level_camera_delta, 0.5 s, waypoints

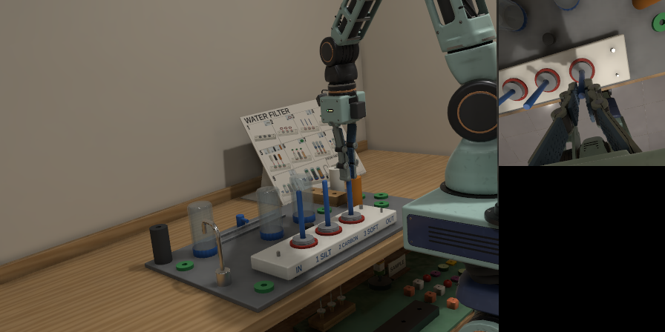R 198 326 1253, 0 100 0, 73 -1 68, 11. Base. Camera 1353, -2 22 97, 99 11 0

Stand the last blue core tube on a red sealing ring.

R500509500500500500497 B500500500
